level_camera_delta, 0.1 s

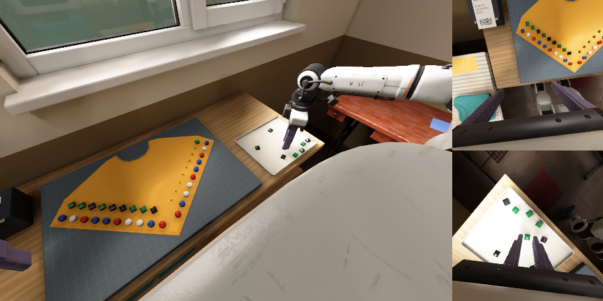R 236 485 460, 0 100 -1, -29 -1 -96, 27. L -346 283 -2, 0 100 0, 80 0 60, 128. Base. Camera 1324, 0 76 65, 100 0 0

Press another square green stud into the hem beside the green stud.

R500515500501501500500 L500500500 B500500500
